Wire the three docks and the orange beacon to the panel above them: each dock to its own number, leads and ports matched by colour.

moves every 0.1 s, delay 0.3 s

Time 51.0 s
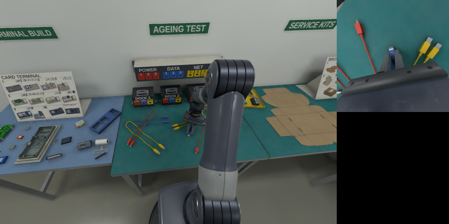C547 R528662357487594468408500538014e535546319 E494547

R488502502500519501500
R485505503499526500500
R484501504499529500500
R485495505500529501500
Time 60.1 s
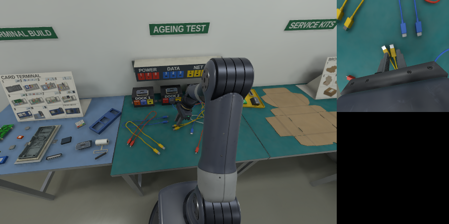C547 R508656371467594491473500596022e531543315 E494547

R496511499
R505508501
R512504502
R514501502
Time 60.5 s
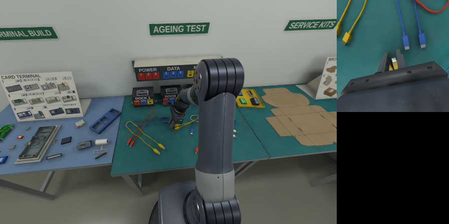C547 R499660369467594492478500598022e527544316 E494547

R515499503
R515500503
R513502502
R510503501501500500479
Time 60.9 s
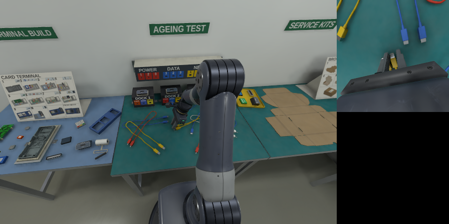C547 R504662370466594493479500598022e528545318 E494547

R507503500
R504502499
hold
hold
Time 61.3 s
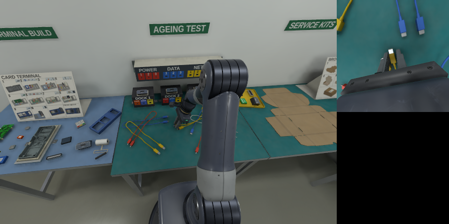C547 R508662372466594493479500598022e531546319 E494547

hold
hold
hold
hold
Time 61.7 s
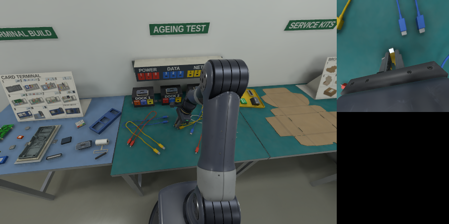C547 R509662371466594493479499598014e531546319 E494547

R500495499
R500488499
R500476499500504500500
R501470500500510500500
R501479500500519500500
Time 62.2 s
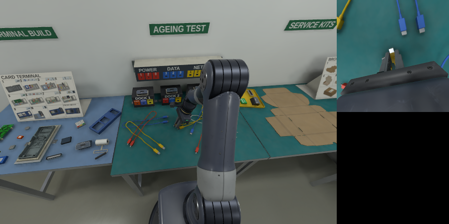C547 R509662371466594493479499598014e531545318 E494547

R501492501500525500500
R501499501500528500500
R502500503500528500500
R502500506500528500500
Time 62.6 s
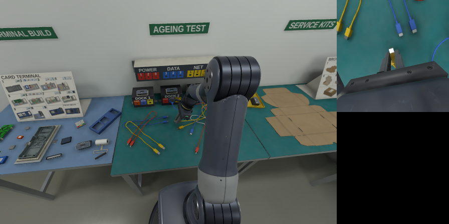C547 R509652371466594499494499600014e531540311 E494547

R503500509500528500500
R504500513500529500500
R505500516500528500500
R505500520501528500500
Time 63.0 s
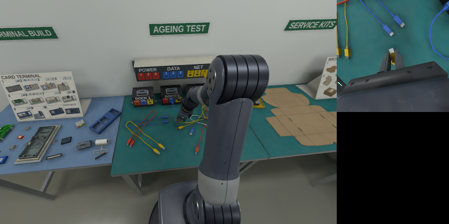C547 R510652373468594512535500594014e531538306 E494547

R506500523501529500500
R507499525500529500500
R508499528500529500500
R508499528500528500500
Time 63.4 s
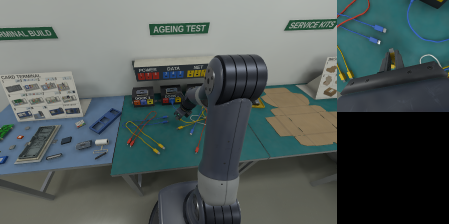C547 R511652380476594525571500571014e530538307 E494547

R507500529501528500500
R505501532501522500500
R502503534500516500500
R501503526500509500500
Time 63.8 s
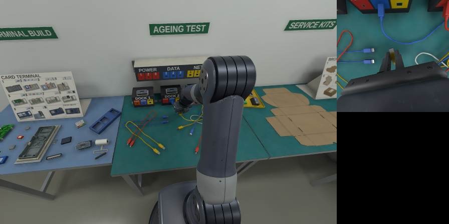C547 R514652392488594532594500535014e528541311 E494547

R500502514
R500500506
R500500503
R500500501
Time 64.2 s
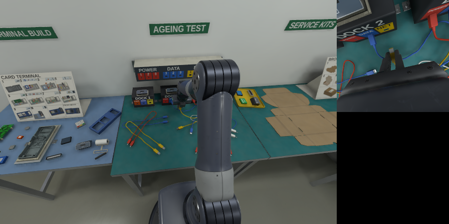C547 R515653405496594535599500511014e526546319 E494547

hold
hold
hold
hold
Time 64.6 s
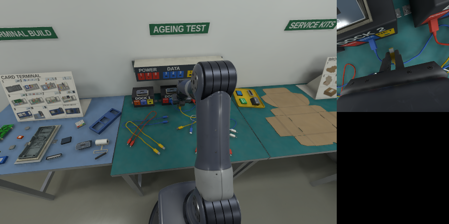C547 R515654407496594535599500511014e526548321 E494547

R500499505501500500500
R500499512
R499499517502500501500
R499499517
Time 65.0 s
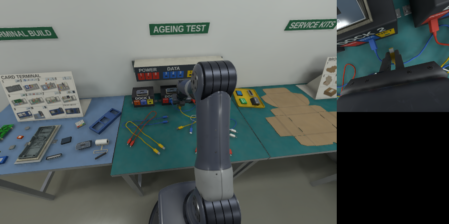C547 R515654408496594535599500511014e526548321 E494547

R499500514502500500500
R499499510501500500500
R499499507
R500499506
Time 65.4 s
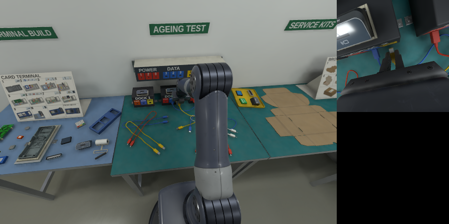C547 R515654415496593537599500511014e526551324 E494547

R500499507
R500499508
hold
hold
